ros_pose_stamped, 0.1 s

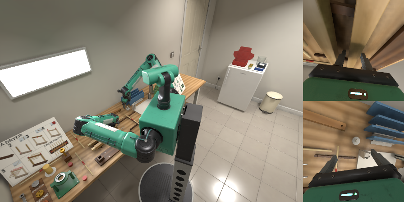R 557 -356 988, 21 -27 -94, -3 -96 27, 110. L 549 42 875, 17 47 -86, -94 34 0, 48. Base. Camera -123 635 1865, 30 -75 -59, -93 -36 -2
right_pose: {position: {x: 0.5570, y: -0.3562, z: 0.9876}, orientation: {x: 0.985, y: 0.000, z: 0.105, w: 0.138}}
right_gripper: {position: 0.1100}
left_pose: {position: {x: 0.5490, y: 0.0425, z: 0.8753}, orientation: {x: -0.553, y: 0.791, z: 0.150, w: 0.213}}
left_gripper: {position: 0.0478}
base: {forward: 0.0000, left: 0.0000, turn_left: 0.000}

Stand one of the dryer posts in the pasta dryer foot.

right_pose: {position: {x: 0.5568, y: -0.3570, z: 0.9873}, orientation: {x: 0.985, y: 0.000, z: 0.105, w: 0.137}}
left_pose: {position: {x: 0.5484, y: 0.0418, z: 0.8725}, orientation: {x: -0.553, y: 0.791, z: 0.149, w: 0.213}}
base: {forward: -0.0001, left: 0.0000, turn_left: 0.000}
